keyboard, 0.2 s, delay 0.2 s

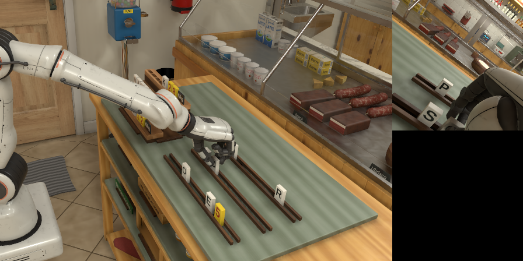R 104 712 1049, 21 97 11, 86 -24 45, 9, tips 22 51 177, 34 80 178, 9 81 178, -14 57 93, -30 56 84. Base. Camera 784, 3 51 86, 100 -6 0

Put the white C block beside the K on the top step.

> r14 x9 ring 0 0 -4 little 1 1 -2
